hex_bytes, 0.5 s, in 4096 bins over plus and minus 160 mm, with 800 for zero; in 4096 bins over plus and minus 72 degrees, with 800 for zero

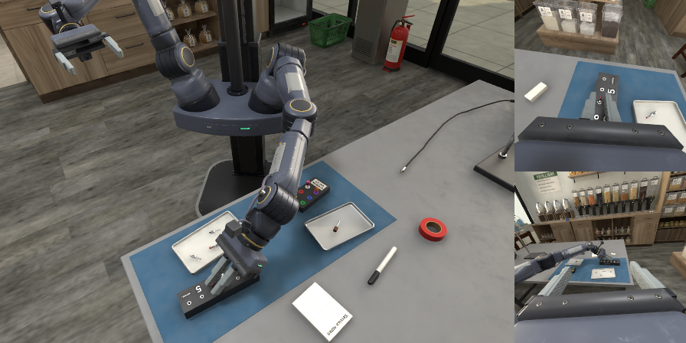R -412 324 773, 66 22 -72, -74 3 -67, 110. L -122 653 351, -64 61 -47, -59 0 80, 15. Camera 701, -3 68 73, 100 4 0

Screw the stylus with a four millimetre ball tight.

7FF8027FD7FF80080000080D80F80994B7F76FCDC7
